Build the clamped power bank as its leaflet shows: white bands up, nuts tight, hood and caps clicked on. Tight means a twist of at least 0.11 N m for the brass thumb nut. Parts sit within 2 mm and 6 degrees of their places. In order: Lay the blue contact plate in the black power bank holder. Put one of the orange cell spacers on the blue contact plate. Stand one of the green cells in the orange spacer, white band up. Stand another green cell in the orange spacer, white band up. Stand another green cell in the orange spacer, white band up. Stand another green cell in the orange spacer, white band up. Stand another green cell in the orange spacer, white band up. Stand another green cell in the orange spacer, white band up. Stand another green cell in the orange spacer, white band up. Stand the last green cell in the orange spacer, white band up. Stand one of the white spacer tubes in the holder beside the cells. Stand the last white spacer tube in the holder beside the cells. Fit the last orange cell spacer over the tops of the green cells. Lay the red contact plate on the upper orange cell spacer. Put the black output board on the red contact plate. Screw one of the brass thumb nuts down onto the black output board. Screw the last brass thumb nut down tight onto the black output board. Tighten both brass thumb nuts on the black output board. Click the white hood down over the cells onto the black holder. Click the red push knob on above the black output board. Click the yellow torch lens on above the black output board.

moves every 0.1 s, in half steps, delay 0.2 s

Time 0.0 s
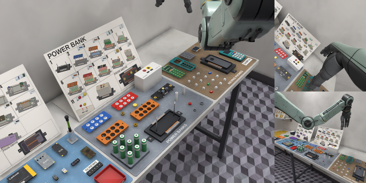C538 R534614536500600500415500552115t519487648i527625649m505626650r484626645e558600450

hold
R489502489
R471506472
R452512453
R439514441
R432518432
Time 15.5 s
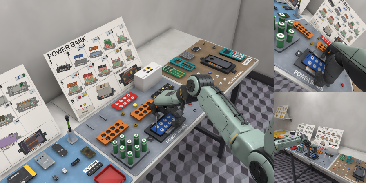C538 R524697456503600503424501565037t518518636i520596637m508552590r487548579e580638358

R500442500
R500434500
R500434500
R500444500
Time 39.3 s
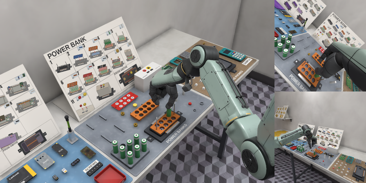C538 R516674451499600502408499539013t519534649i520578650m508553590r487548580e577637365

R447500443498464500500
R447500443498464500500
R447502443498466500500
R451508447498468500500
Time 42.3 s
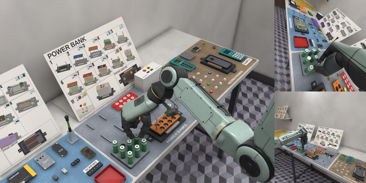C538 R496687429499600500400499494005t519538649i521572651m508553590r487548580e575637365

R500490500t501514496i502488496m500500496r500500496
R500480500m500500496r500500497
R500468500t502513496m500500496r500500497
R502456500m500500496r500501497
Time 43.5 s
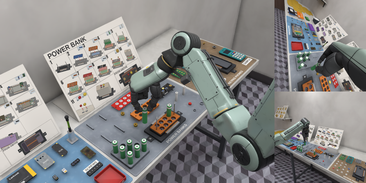C538 R507660439499600500400499495003t519539649i521571650m508553577r487550568e573636375

R580510568
R575520564
R556538547
R535554528
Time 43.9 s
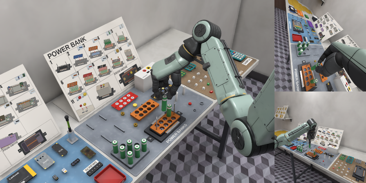C538 R525662454498600500400498494004t519539649i521571650m508554576r487551567e575634384

R515550513
R504536504
R500518500
hold
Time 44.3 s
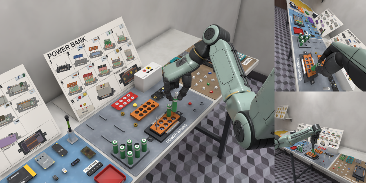C538 R532672460499600499400499494004t519539649i521571650m508554576r487551567e576634384

hold
R500516500
R498532500502500500500
R498532500
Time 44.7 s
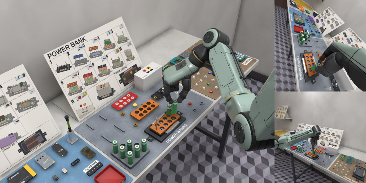C538 R532674460499600500400499494004t519539649i521571650m508554576r487551567e576634384

R498524500
R500518500
R500510500
R500508500
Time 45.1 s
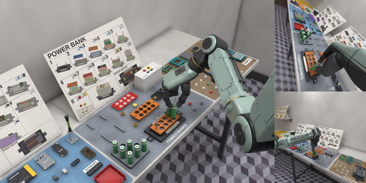C538 R531680460499600500400499494004t519539649i521571650m508554576r487551567e576635382

R500510500
hold
hold
hold
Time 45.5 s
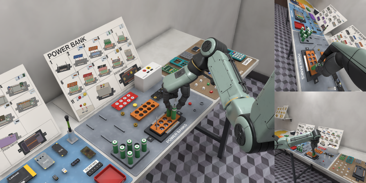C538 R531682460499600500400499494004t519539649i521571650m508554576r487551567e576635382

Rt501506498i501494498
Rt501500500i500499500
Rt500499500i500501500
hold
Rt500499500i500501500
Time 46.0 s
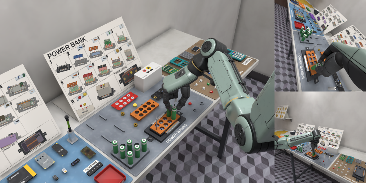C538 R531682460499600501400499494006t520538649i521572650m508554576r487551567e576635382

Ri500501500
Rt500496500i499504500
hold
Rm500500502r500499503
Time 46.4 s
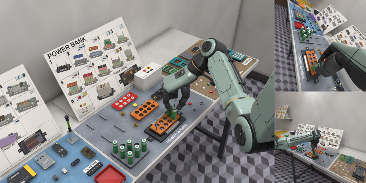C538 R531682460499600501400499494008t520537649i521574650m508554576r487551567e576635382

Ri500502500m500497505r500499506
Rm500499508r500498509
Rm500500505
Rm500500503r500499506
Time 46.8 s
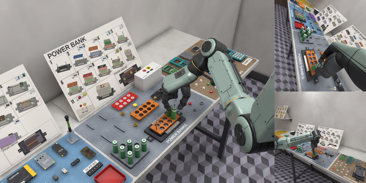C538 R531682460499600501400499494012t519534649i521578650m509551581r487549573e576635382

Rm499500503
R500490498i500501500
R500474498m500500503r500500501
R491466489500502500500m500500503
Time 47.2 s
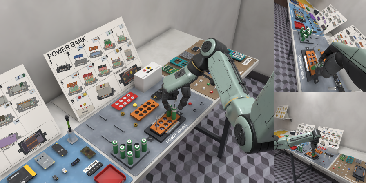C538 R531682460499600501400499494012t519534649i521578650m508552585r487548579e576635382

R477464473500508500500
R463474450500512498500m500501503
R450486433500518500500
R440496425498520500500
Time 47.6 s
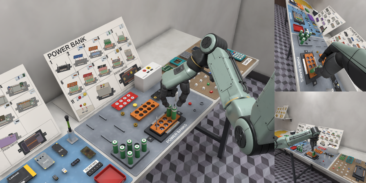C538 R528675456500600501400500499013t519534649i521579650m508552588r487548580e576636377

R438500423498520500500
R440500423500520502500
R440502423500522502500
R444508429498520502500
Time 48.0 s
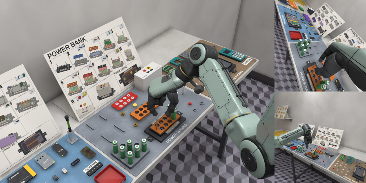C538 R515674439501600500401501514013t519534649i521579650m508552589r487548580e578638361

R453520441500516502500
R468528460500510502500
R485528479
R496520494500502502500
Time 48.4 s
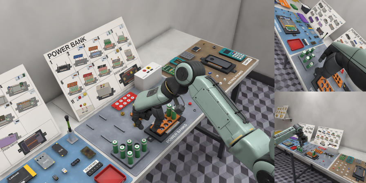C538 R504677424501600500404501527013t519534649i521579650m508552589r487548580e584638353

R500512500
hold
hold
hold
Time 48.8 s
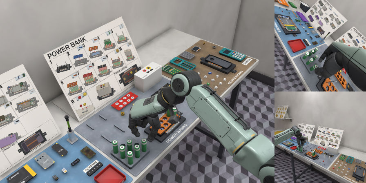C538 R503680423500600500404500529013t519534649i521579650m508552589r487548580e584638352

R500510500
R500522500
R500524500
R500520500
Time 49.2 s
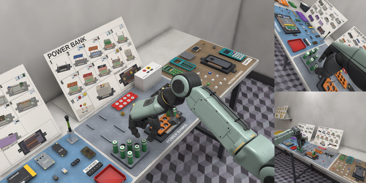C538 R503683423500600500404500529013t519534649i521579650m508552589r487548580e585638351

R500516500
R500512500
R500506500
hold
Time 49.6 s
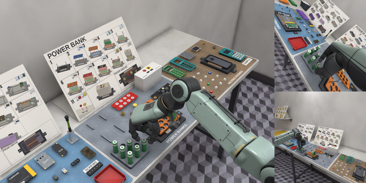C538 R503686423500600500404500529013t519534649i521579650m508552589r487548580e585638351

hold
Rt500504500i500496500
Rt500505500i500494500
Rt500505500i500494500
Rt500505500i501494500
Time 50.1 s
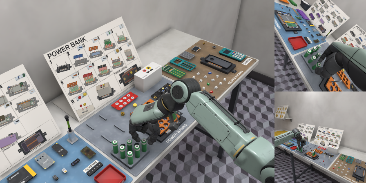C538 R503687423500600500404500529009t520536649i521576650m508552589r487548580e585638351

Rt500504500i501494500
Rt500502499i501497499
Rt500506498i501492497m500500498r500500498
Rt501512496i502488496m500499496r500500496
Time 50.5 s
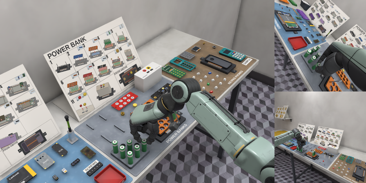C538 R503686423500600500404500529005t520539649i521572651m508553590r487548580e585638351

R500496500t501513496
R500488500t502513496i502488496m500500496r500500496
R500478500m500500496r500500497
R500470502i502487496m500500496r500500497
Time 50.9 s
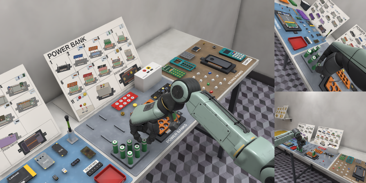C538 R503685423500600500404500529003t519540648i522572650m508552585r487548575e585638351

R504458506m500500496r500501497
R507442512498502500500
R515434525498508500500m500500496r500501497
R526432543500514500500
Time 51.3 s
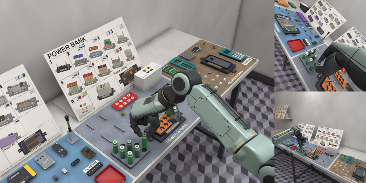C538 R504674425500600500405500530003t520540648i522572650m508552580r487549571e584638353

R535440560500518500500m500501497r500501497
R540456572498522498500
R544470581500524498500
R546482583500524498500i501487496m500501499r500502499
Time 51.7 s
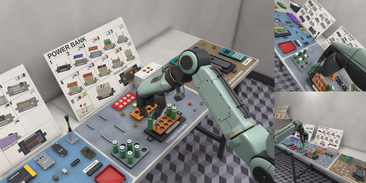C538 R510663436499600499409500542003t520540648i522572650m508553577r487550568e579638359

R546498579500524498500
R542514572500522498500
R533530556502518498500
R522546537502512500500
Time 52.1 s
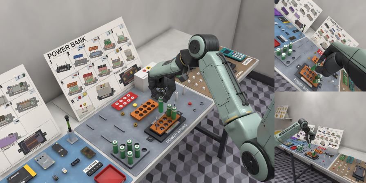C538 R520662454500600499418500557004t520540648i521572650m508554576r487552567e577637367

R511548521502506500500
R504538506
R500524500
hold
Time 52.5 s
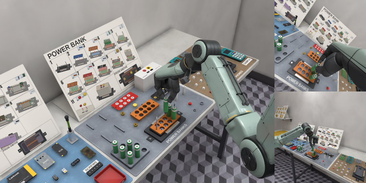C538 R523671459500600499421500562004t520540648i521572650m508554576r487552567e577637367

R500502498
R500500498500502500500
R500500500
hold
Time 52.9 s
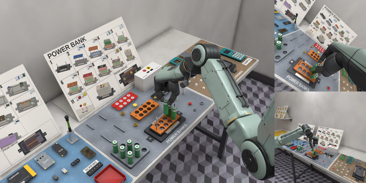C538 R523673459500600499422500562004t520540648i521572650m508554576r487552567e577637366

R500510500502500500500
R500526500502500502500
R500534500502500504500
R498528500
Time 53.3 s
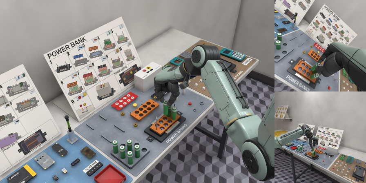C538 R523676459499600500422499562004t520540648i521572650m508554576r487552567e578638365

R500520500
R500516500502500500500
R500512500
R500510498
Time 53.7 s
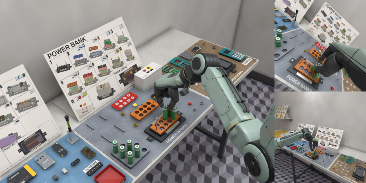C538 R523681459498600501422497562004t520540648i521572650m508554576r487552567e578638363

R500508500
hold
hold
hold
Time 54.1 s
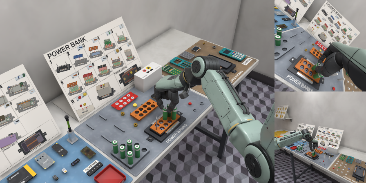C538 R523683459498600501422497562004t520540648i521572650m508554576r487552567e578638363

Rt501506499i501493498
Rt500499500i500499500
Ri500501500
hold
Rt500500499i500501500
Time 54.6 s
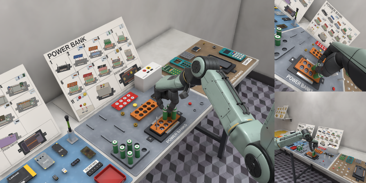C538 R523683459498600501422497562006t519538649i521572651m508554576r487552567e578638363

Rt500499500i500501500
Rt500495500i499505500m500500501r500500501
Ri499506499m500501504r500498505
Ri499504499m500499508r500499506
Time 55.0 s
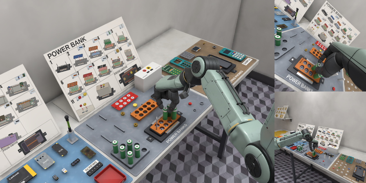C538 R523682459498600501422497562009t519537648i521575651m508554576r487552567e578638363

Rt500499500m500496507r500499506
Rt500501500m500499507r500499506
R500498500m499500506r500498505
R500490498t500500501m500500503r500498505
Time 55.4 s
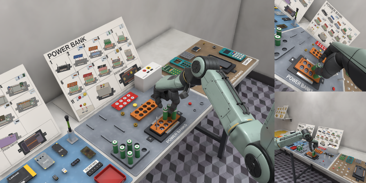C538 R523682459498600501422497562013t519534648i520579650m508552586r487550576e578638363

R498476496m500500503
R489474483500494500500
R476482463500484500500
R463490444500476500500t500500499
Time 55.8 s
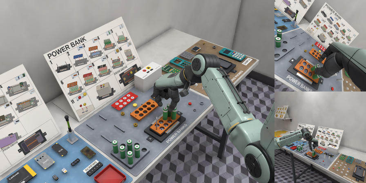C538 R522678458498600502421497561013t519533649i520579650m508552589r487548580e578638362

R454494431498470498500
R450496423498466498500
R448498421498466500500
R448500421498466500500
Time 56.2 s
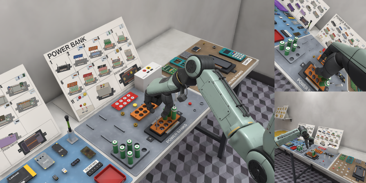C538 R513677443499600501409498542013t519534648i520579650m508552589r487548580e580638358

R448500421498466500500
R446500421498466500500
R446502421498466500500
R450504425498468500500
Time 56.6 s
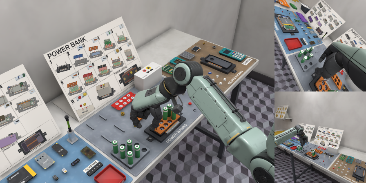C538 R501677425500600501402500518013t519533648i520579650m508552589r487548580e581638356

R458508434498472502500
R469512450498478502500
R482516471498486500500
R491512487
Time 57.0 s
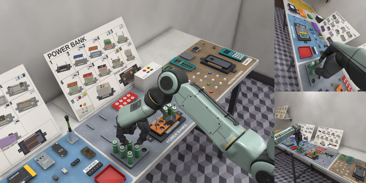C538 R491679410500600501400500495013t519533648i520579650m508552589r487548580e581638357

R496506498
R500502500
hold
hold
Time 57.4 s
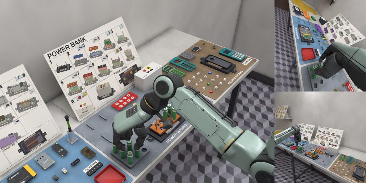C538 R491680409500600500400500494013t519533648i520579650m508552589r487548580e581638357

R500512500
R500524500
R500524500
R500520500500500502500
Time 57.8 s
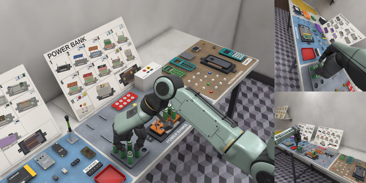C538 R491683409500600500400500494013t519533648i520579650m508552589r487548580e581638356

R500516500
R500512500
R500506500
hold
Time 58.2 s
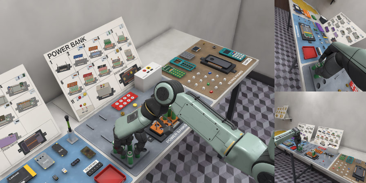C538 R491686409499600500400499494013t519533648i520579650m508552589r487548580e581638356

hold
Rt500502500i500498500
Rt500504500i500496500
hold
Rt500503500i500496500
Rt500503500i500496500
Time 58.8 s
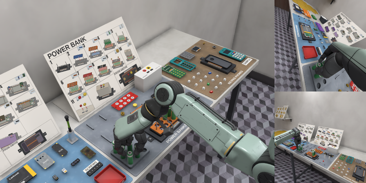C538 R491687409499600500400499494008t519537648i521576650m508552589r487548580e582638356

Rt500503500i500496500
Rt500503500i501495500
Rt500501499i500497499
Rt501506498i501493497m500500497r500500497
Rt501511497i502489496m500499496r500500496
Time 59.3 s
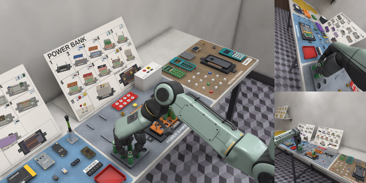C538 R491687409499600500400499494005t519538649i521573651m508552589r487548580e582638356

R500496500t501512497
R500488500m500500496r500500496
R500476500m500500496
R500464502m500500496r500500497
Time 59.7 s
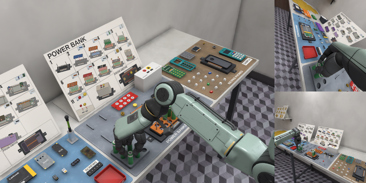C538 R491686409499600500400499494003t520539648i522571650m508551586r487548576e581638356

R504448504m500500496r500501497
R508430508
R517422521m500500496r500501497
R532426540
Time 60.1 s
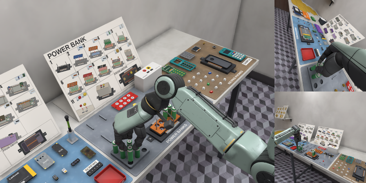C538 R491676410499600500400499494003t519540648i522572650m508552581r487549572e580638357

R547446559m500501497r500501497
R558474573
R564490582
R566496582m500501499r500501499
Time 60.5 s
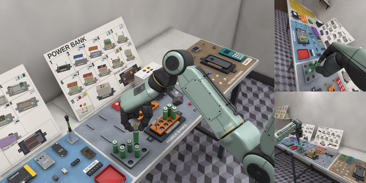C538 R499662420499600500400499494003t519540648i522572650m508553577r487550569e576638363

R566496582
R566498582
R566502582
R564510580
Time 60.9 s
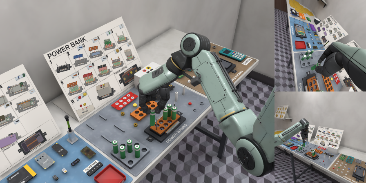C538 R514661438498600500400498494004t519540648i522572650m508554576r487551567e574636373

R553524565
R536544542
R519550521
R508542508
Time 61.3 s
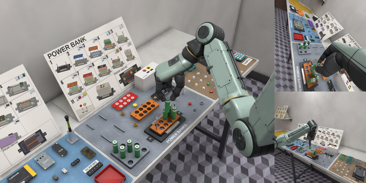C538 R526665453499600499400498494004t519540648i522572650m508554576r487551567e575635381

R500526502
hold
R500502500t502511497
hold
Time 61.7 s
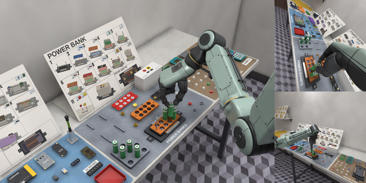C538 R528673455499600499400499494004t519540648i522572650m508554576r487551567e575635381

hold
R498516500
R498532500
R498532498500500498500
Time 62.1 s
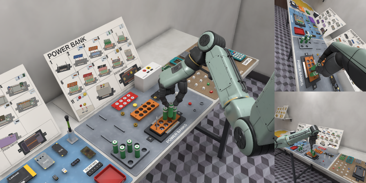C538 R528673455499600500400499494004t520540648i522572650m508554576r487551567e575635380

R500524498
R500518500
R500512500
R500508500
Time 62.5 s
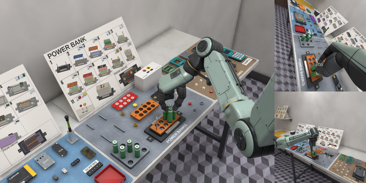C538 R527680455500600500400500494004t520540648i522572650m508554576r487551567e576635379

R500508500
R500506500
hold
hold
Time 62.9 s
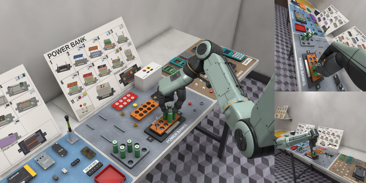C538 R527682455500600500400500494004t520540648i522572650m508554576r487551567e576635379

hold
Rt501506499i501495499
Rt500501500i500499500
Rt500499500i500501500
hold
